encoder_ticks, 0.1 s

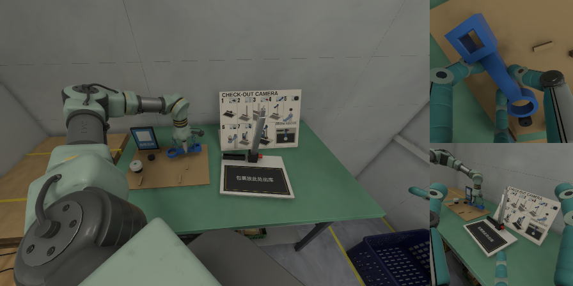R joints 45 36 -12 86 -78 91 -152, 536 -174 346, 8 99 9, 94 -4 -35, 142, tips 0 -82 147, 71 41 147, -71 41 147. L joints 105 76 -125 91 -110 82 -134, 421 533 60, 1 0 -100, -56 -83 0, 39, tips 0 18 146, 28 -15 146, -27 -16 146. Torso joints 354. Base. Head 41 41. Camera 89 56 597, 57 49 -66, 65 -76 0
2561,2459,1914,3031,1158,3083,320,142,0,-82,147,71,41,147,-71,41,147,3247,2911,627,3085,797,2981,523,39,0,18,146,28,-15,146,-27,-16,146,354,0,0,2048,2512,2517

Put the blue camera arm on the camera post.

2561,2459,1914,3031,1158,3083,320,142,0,-82,147,71,41,147,-71,41,147,3273,2916,648,3150,747,2982,659,24,0,11,143,27,-11,145,-26,-10,145,354,0,0,2048,2511,2517
